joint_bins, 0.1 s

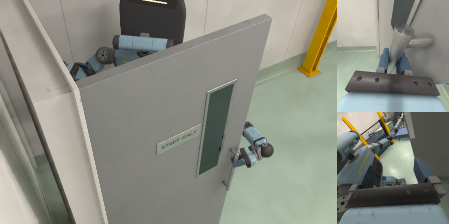R joints 39 42 7 128 -53 75 -1, 392 -275 1323, 1 100 -8, 96 -3 -27, 94. L joints 60 56 -14 49 -63 94 -68, 675 676 1196, 49 -83 -27, -86 -51 0, 22. Torso joints 292. Camera 1818 610 2693, -67 -17 -72, -27 96 2

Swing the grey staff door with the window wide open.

128 128 128 128 128 128 128 255 135 126 125 118 124 130 124 0 128
